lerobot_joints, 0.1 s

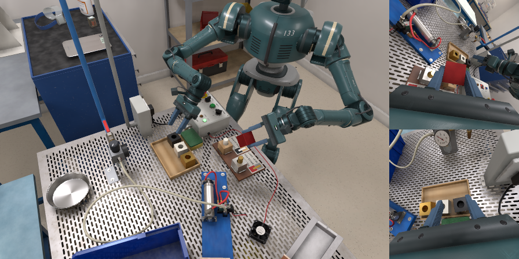R joints 62 37 -62 100 -150 94 80, 588 -227 113, 58 -27 -77, -49 -87 -6, 53. L joints 51 39 -47 99 -100 50 18, 565 67 167, 44 -76 -48, -54 -65 53, 44. Torso joints 329. Base. Camera 1222 174 892, -61 -30 -73, -45 89 1
{"right_j1.pos": 62.5, "right_j2.pos": 36.9, "right_j3.pos": -62.4, "right_j4.pos": 99.8, "right_j5.pos": -149.6, "right_j6.pos": 93.9, "right_j7.pos": 79.9, "right_grip.pos": 48, "left_j1.pos": 51.5, "left_j2.pos": 38.8, "left_j3.pos": -46.8, "left_j4.pos": 99.1, "left_j5.pos": -99.8, "left_j6.pos": 49.8, "left_j7.pos": 17.9, "left_grip.pos": 40, "t1.pos": 328.5, "forward.pos": 0.0, "left.pos": 0.0, "turn_left.pos": 0.0}

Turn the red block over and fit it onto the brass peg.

{"right_j1.pos": 64.6, "right_j2.pos": 36.0, "right_j3.pos": -66.8, "right_j4.pos": 97.0, "right_j5.pos": -149.3, "right_j6.pos": 95.9, "right_j7.pos": 81.3, "right_grip.pos": 48, "left_j1.pos": 54.1, "left_j2.pos": 40.2, "left_j3.pos": -50.0, "left_j4.pos": 101.7, "left_j5.pos": -106.3, "left_j6.pos": 54.1, "left_j7.pos": 20.6, "left_grip.pos": 31, "t1.pos": 328.2, "forward.pos": 0.0, "left.pos": 0.1, "turn_left.pos": 0.0}
